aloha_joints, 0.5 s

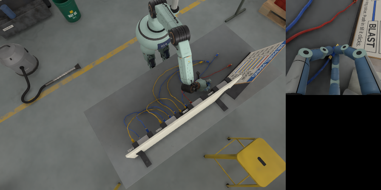R joints 15 64 74 -118 -68 101, 593 42 863, 10 81 -58, 90 18 39, 8, tips 0 -9 143, 9 5 144, -10 12 145. Torso joints 314. Base. Camera 835 -602 2083, -35 14 -93, 55 83 -8
[0.264, 1.122, 1.289, -2.063, -1.181, 1.765, 0.05, 0.000, -0.009, 0.143, 0.009, 0.005, 0.144, -0.010, 0.012, 0.145, 0.314, 0.000, 0.000, 0.000]

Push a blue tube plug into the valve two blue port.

[0.262, 1.124, 1.286, -2.067, -1.177, 1.770, 0.00, 0.000, -0.009, 0.143, 0.004, 0.002, 0.141, -0.006, 0.003, 0.141, 0.313, 0.000, 0.000, 0.000]
